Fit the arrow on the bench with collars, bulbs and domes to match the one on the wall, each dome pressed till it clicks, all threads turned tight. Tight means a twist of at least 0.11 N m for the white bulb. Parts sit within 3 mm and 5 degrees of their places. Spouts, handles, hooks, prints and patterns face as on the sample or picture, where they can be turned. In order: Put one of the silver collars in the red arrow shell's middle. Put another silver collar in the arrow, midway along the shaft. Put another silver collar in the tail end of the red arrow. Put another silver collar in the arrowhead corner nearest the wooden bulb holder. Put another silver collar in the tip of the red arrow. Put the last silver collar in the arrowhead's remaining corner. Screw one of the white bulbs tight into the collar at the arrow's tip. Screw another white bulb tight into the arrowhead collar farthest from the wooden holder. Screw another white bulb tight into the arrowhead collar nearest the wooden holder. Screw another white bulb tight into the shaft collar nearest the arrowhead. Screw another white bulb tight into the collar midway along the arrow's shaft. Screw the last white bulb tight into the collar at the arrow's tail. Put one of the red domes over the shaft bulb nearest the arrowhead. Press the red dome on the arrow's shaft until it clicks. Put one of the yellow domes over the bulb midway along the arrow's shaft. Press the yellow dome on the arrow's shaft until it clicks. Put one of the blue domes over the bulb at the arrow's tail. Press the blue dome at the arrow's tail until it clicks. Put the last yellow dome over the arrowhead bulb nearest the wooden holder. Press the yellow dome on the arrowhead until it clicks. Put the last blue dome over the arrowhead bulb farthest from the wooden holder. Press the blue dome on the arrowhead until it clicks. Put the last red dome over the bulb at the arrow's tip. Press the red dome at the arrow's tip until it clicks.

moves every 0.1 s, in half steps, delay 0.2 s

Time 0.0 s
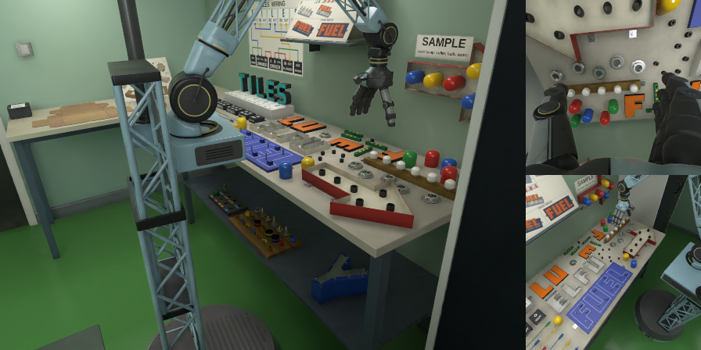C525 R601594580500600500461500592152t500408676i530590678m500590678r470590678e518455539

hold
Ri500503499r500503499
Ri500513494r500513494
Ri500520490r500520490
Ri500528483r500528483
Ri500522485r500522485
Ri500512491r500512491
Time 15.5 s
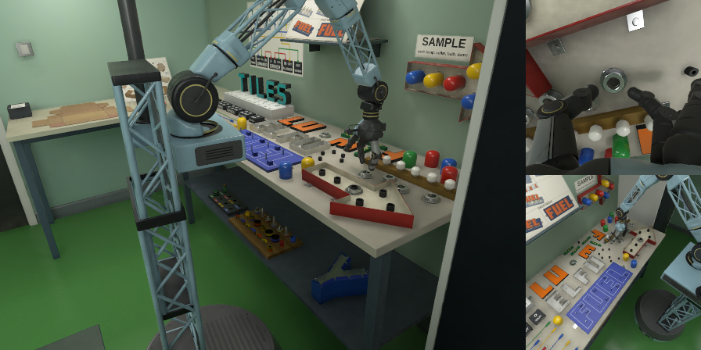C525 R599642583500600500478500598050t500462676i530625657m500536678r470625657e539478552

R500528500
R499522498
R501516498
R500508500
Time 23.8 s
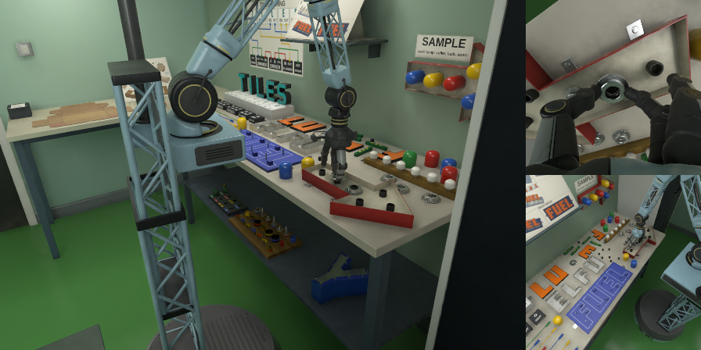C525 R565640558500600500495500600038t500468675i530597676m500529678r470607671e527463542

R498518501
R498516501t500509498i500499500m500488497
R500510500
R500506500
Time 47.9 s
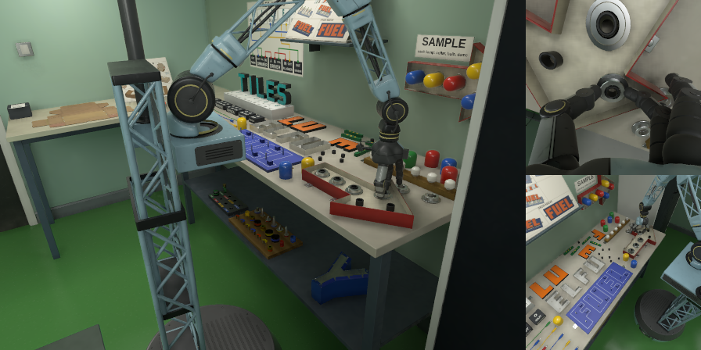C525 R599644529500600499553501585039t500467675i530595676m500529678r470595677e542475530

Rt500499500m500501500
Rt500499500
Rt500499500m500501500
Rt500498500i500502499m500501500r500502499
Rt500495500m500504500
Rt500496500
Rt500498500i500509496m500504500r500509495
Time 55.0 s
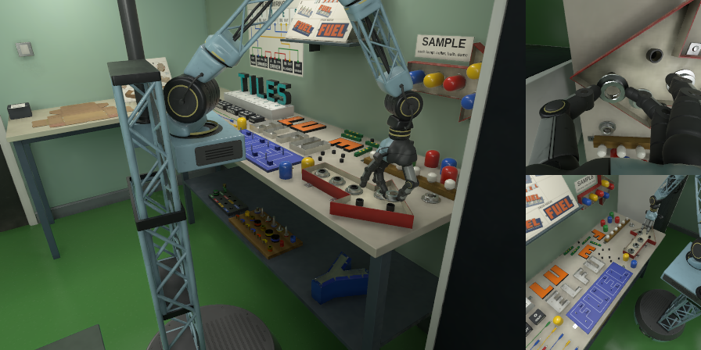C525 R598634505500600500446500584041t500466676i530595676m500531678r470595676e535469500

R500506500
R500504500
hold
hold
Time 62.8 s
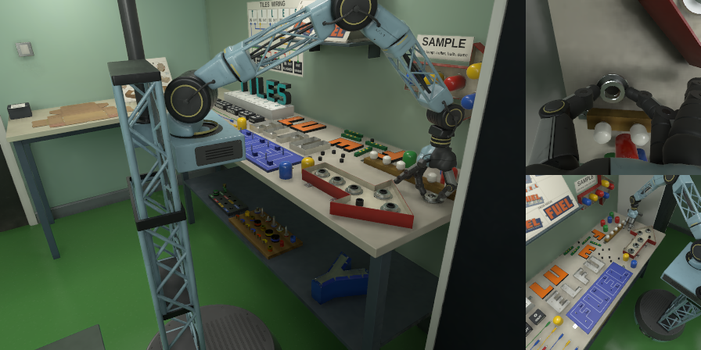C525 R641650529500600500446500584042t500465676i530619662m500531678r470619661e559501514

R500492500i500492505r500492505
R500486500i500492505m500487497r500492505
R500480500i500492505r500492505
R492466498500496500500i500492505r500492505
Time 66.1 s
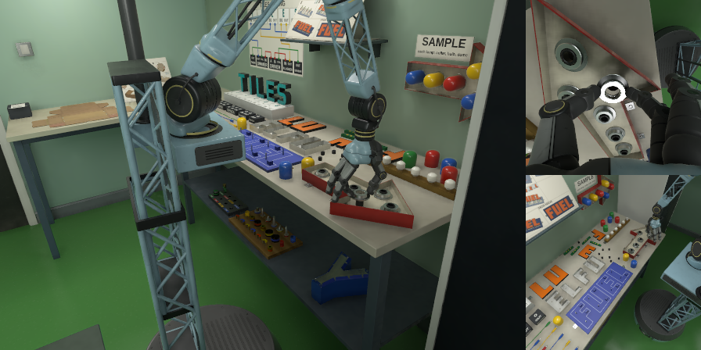C525 R575638513500600500401500486042t500466675i530595676m500531678r470595676e529466490

R497506503
R501502502
R502504501
R502510499
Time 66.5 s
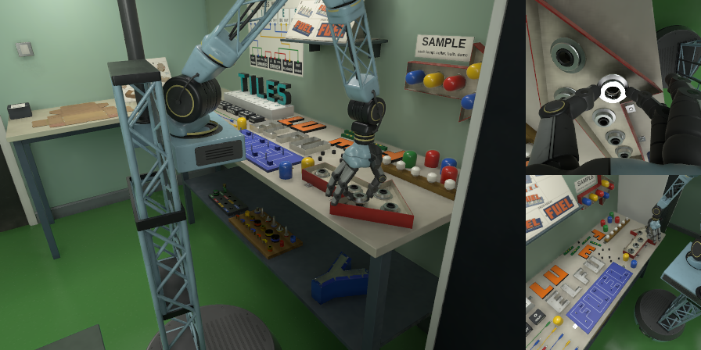C525 R575640514500600500401500486042t500466675i530595676m500531678r470595676e530467491

R500514500
R500516500
R500516500
R500512500
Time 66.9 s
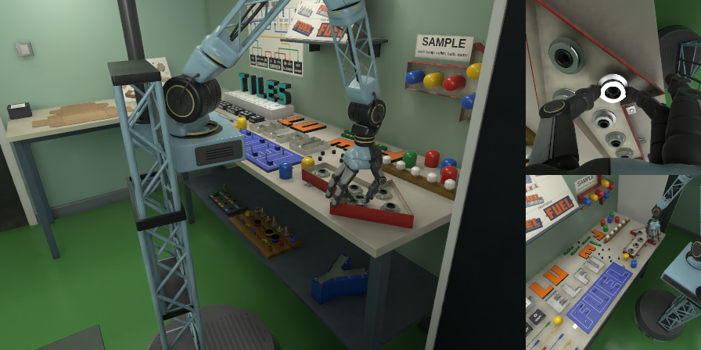C525 R575642514500600500401500487042t500466675i530595676m500531678r470595676e532468492

R500506500
hold
hold
R500500500t500505499m500490497
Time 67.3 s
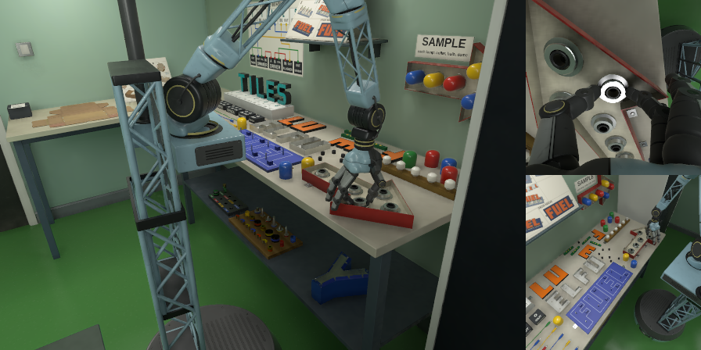C525 R575644514500600500401500486042t500466675i530595676m500531678r470595676e533470492

Rt500502500m500496499
Rt500499500m500501500
hold
Rt500499500m500501500
Rt500499500m500501500
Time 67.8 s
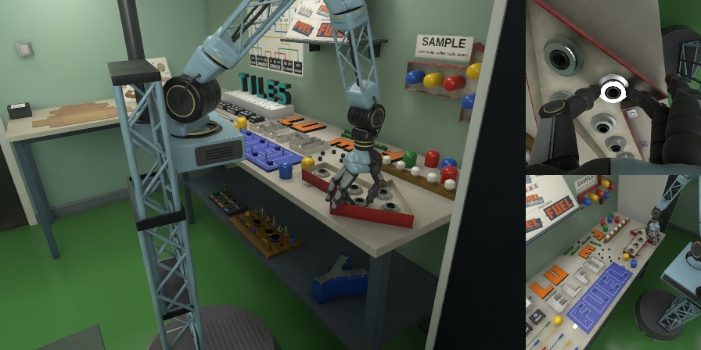C525 R575644514500600500401500486044t500465676i530595676m500533678r470595676e533470492

Rt500497500i500502499m500503500r500502499
hold
Rt500498500i500510495m500503500r500510495
Ri500517490r500519490
R500498500i500518489r500517490
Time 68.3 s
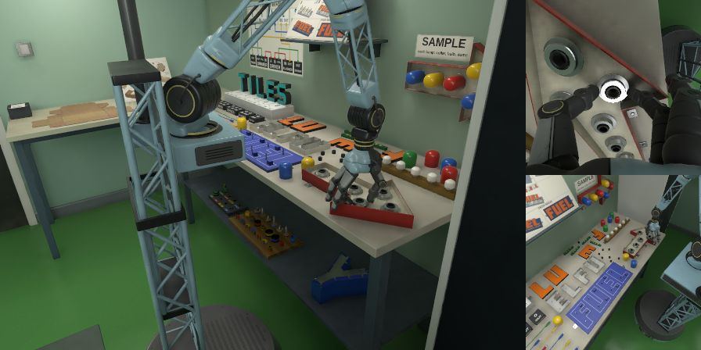C525 R575644514500600500401500486049t500463676i530596676m500535678r470596675e533470492

R500490500i500516489r500515490
R504478501500506500500i500513490r500512491
R517464505500520500500i500509493r500510493
R533458509500534500500i500506495r500506495
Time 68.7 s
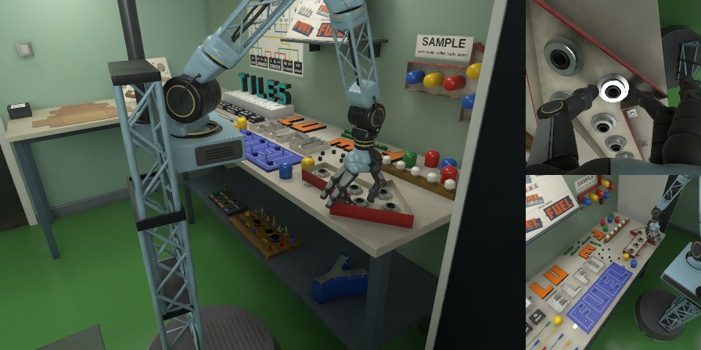C525 R575643514500600500401500487051t500462676i530616664m500536678r470616664e532468492

R548468513500552500500
R558486516500564500500
R562498517500568500500i500501499r500503497
R558500516500562500500
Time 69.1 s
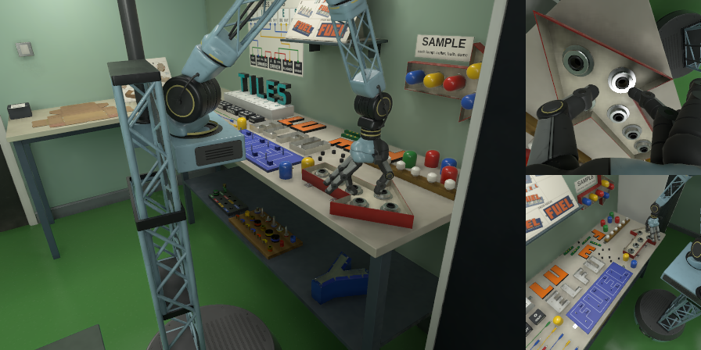C525 R581636515500600500401500511051t500462676i530624658m500536678r470622659e530466493

R543498510500546500500r500504496
R526498505501528498500
R512500501501514498500r500504496
Rr500503497
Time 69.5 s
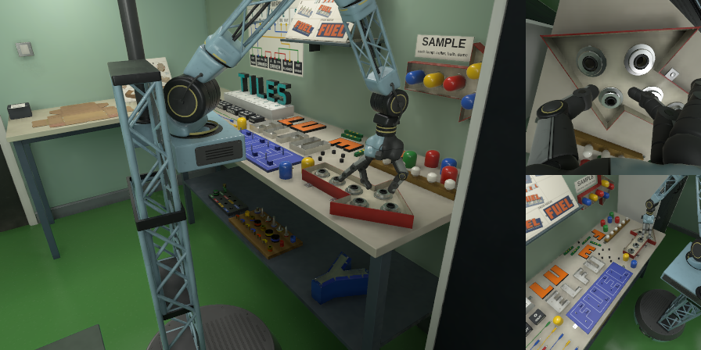C525 R593636518499600500415499552051t500462676i530625657m500536679r470622660e534469499

hold
hold
Rt500497501i500498501m500502500r500502498
Rt500484505i500491508m500515504r500495504
Rt500464505i500479515m500529504r500482512
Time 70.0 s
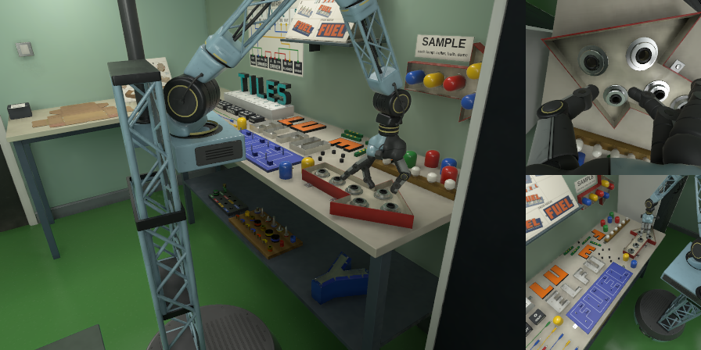C525 R594636519500600500418500557051t500462676i530625657m500536679r470621660e535469500

Rt500451500i500471518m500545500r500480513
Rt500462497i500474514m500540496r500478511
hold
Rt500486496
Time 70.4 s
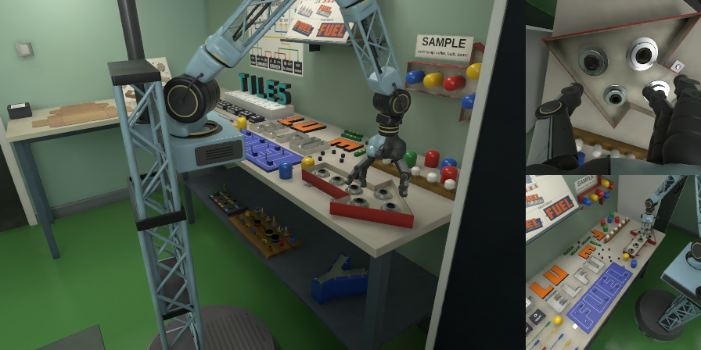C525 R594636519500600500418500557124t500425681i530601673m500573682r470599676e535469500

hold
Rt500496499
R502500501500504500500t500503500i500495501m500497500r500497500
R508500502500508500500t500508500i500492501m500494500r500493500
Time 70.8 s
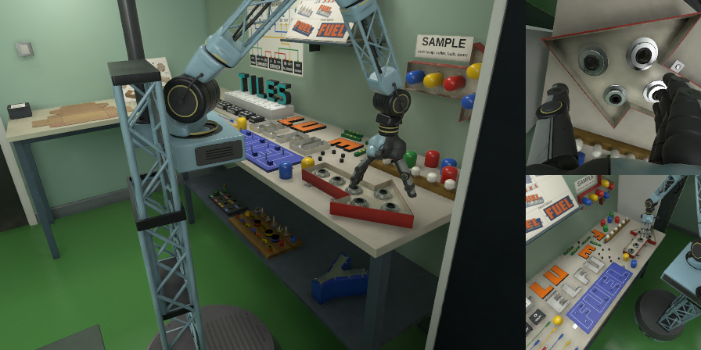C525 R594636519500600500418500557152t500406676i530591678m500590678r470591678e535469500

R517498505500518500500t500510499i500489500m500491500r500490500
R529498508500532500500t500509499i500489500m500490500r500490500e511506528
R539498511500542500500t500509499i500490500m500490500r500490500
R544498512500548500500t500508500i500490500m500490500r500490500
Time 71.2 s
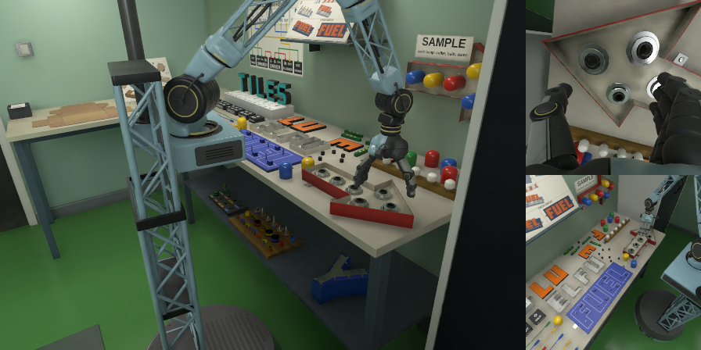C525 R597635519500600500424500565142t500416677i530581679m500582679r470582678e536469501

R545496510500550500500t500507499i500489499m500490499r500489499
R545496510500550500500t500506499i500489499m500490499r500489499
R544496512498550499500t500507500i500489500m500490500r500489500
R546496513498550499500t500507500i500490500m500490500r500489500
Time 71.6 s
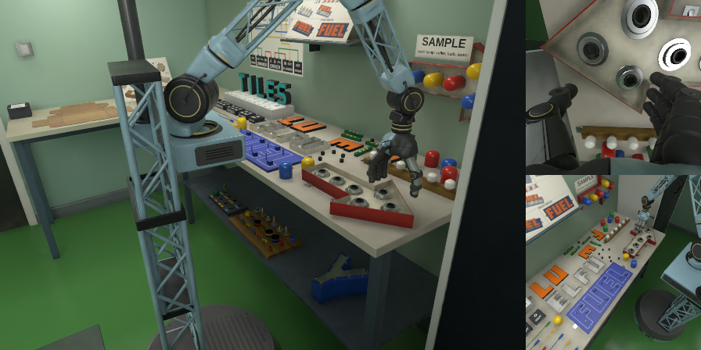C525 R606635522500600501452500588120t500425676i530568678m500569678r470568678e539472508

R546496513500550500500t500508500i500489500m500489500r500489500
R544498512500550500500t500509500i500489500m500488500r500488500
R545498510500550500500t500510500i500488500m500488500r500489500
R546496513499548498500t500510500i500488500m500488500r500488500
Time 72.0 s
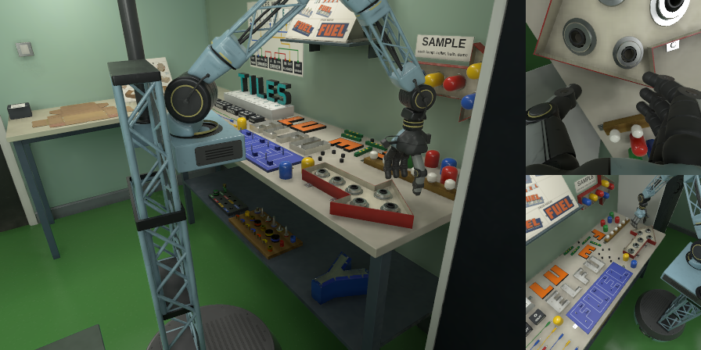C525 R616634524499600500487500599100t500433676i530555678m500556678r470555678e543475515

R544498512499548498500t500510500i500488500m500488500r500488500
R544498512500550500500t500510500i500488500m500488500r500488500
R545496510500550500500t500510500i500489500m500488500r500488500
R545496510500550500500t500510500i500495500m500495500r500495500
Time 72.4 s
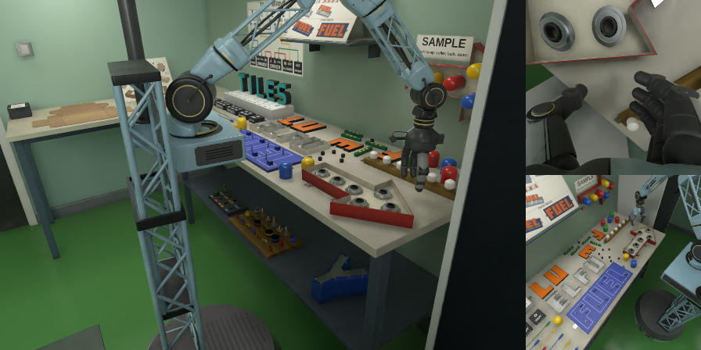C525 R625634527500600500524500597075t500443676i530541678m500542678r470541678e546480522

R544496512501550498500t500511500i500496500m500495500r500495500
R546498513501550498500t500512500m500497500
R546498513500550500500t500512500i500498500
R546496513498550499500t500502499
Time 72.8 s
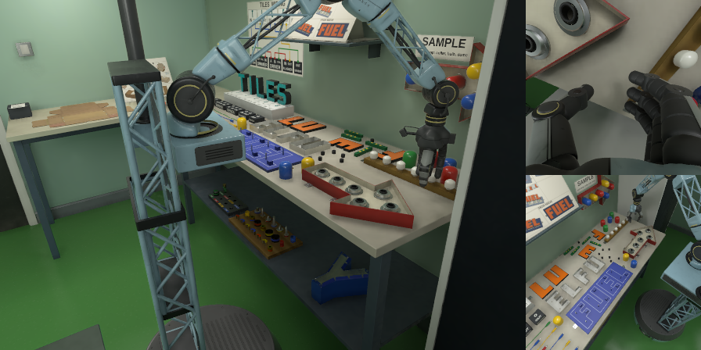C525 R635633529500600500558500582056t500455676i530533678m500534678r470533678e550485528

R545498510498550499500t500503499i500497500m500497500r500497500
R545496510501550498500t500503500i500499500m500499500r500500501
R545498510501550498500t500501500r500501500
R544496512501550498500t500504500i500499500m500499500r500499500
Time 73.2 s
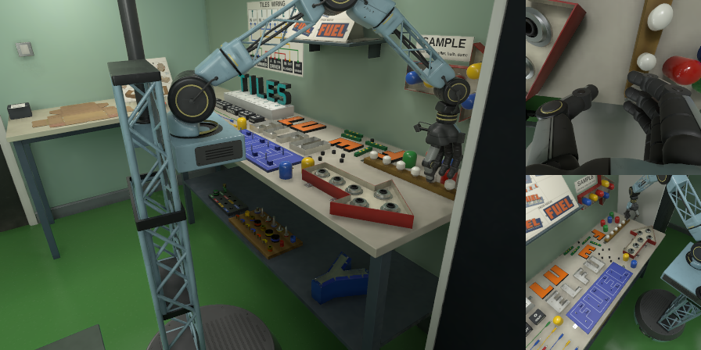C525 R645632532499600500584501555046t500461676i530531678m500531678r470530678e553492534

R542498514500548500500t500502500i500501500m500501500r500501500
R541500511500544500500i500500501m500501500r500499500
R535502508501536498500t500502500i500501500r500501500
R524504504499524498500e509524519
